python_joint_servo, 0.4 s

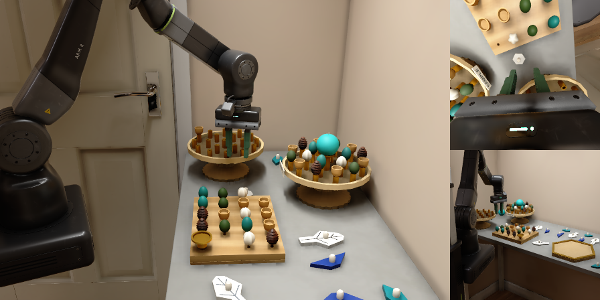R joints -7 40 86 1 54 -47, 565 -3 135, 0 1 -100, -81 59 1, 33. Torso joints 469. Base. Camera 149 -915 559, 35 85 -39, 92 -39 -1
arm.servo_j([-0.119, 0.698, 1.501, 0.010, 0.942, -0.827])
arm.gripper.move(0.033)
torso.move(0.469)
base.move(0.000, 0.000, 0.000)

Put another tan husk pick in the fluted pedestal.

arm.servo_j([0.066, 0.782, 1.455, 0.003, 0.904, -1.009])
